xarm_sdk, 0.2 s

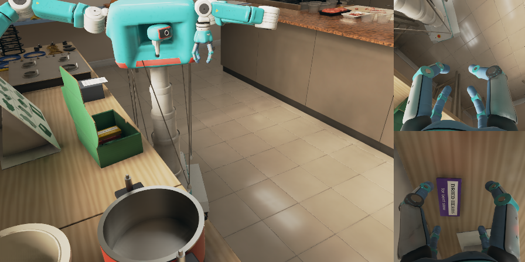R 195 -761 62, 0 1 -100, 51 86 1, 118, tips 0 -65 123, 66 0 123, 0 66 123, -66 0 123. L 293 200 198, 2 -2 -100, -49 87 -3, 50, tips 0 32 123, 32 0 123, 0 -32 123, -32 0 123. Base. Camera 1631 -9 607, -86 11 -50, 14 99 -4
right.set_servo_cartesian([195.0, -761.0, 62.2, 179.6, 0.1, 149.4])
right.set_gripper_position(797)
right.move_thumb(0.0, -65.4, 123.0)
right.move_index(66.2, 0.0, 123.0)
right.move_middle(0.0, 66.3, 123.0)
right.move_ring(-66.1, 0.0, 123.1)
left.set_servo_cartesian([292.6, 199.7, 197.7, -178.4, 0.3, -150.6])
left.set_gripper_position(339)
left.move_thumb(0.0, 31.9, 123.2)
left.move_index(31.9, 0.0, 122.9)
left.move_middle(0.0, -31.7, 123.0)
left.move_ring(-31.6, 0.0, 123.0)
base.move(0.0, 0.0, 0.0)

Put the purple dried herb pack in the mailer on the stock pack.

right.set_servo_cartesian([198.9, -769.1, 41.0, 179.9, 0.7, 147.9])
right.set_gripper_position(752)
right.move_thumb(0.0, -61.4, 124.0)
right.move_index(59.2, 0.0, 125.0)
right.move_middle(0.0, 59.3, 125.0)
right.move_ring(-59.1, 0.0, 125.1)
left.set_servo_cartesian([292.5, 199.6, 197.7, -178.5, 0.2, -150.6])
left.set_gripper_position(343)
left.move_thumb(0.0, 32.0, 123.2)
left.move_index(32.4, 0.0, 123.5)
left.move_middle(0.0, -31.8, 123.0)
left.move_ring(-31.7, 0.0, 122.9)
